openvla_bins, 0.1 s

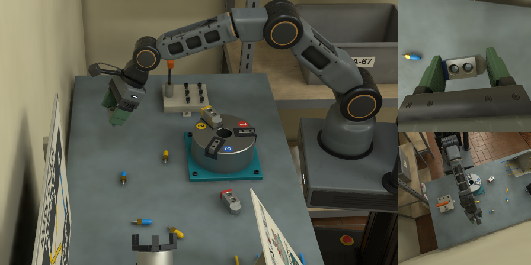R -224 -54 1733, -50 76 41, -37 -62 69, 63. Base. Camera 1162, 5 -78 -63

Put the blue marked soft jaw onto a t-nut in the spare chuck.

146 128 120 126 140 133 144 128 128 128
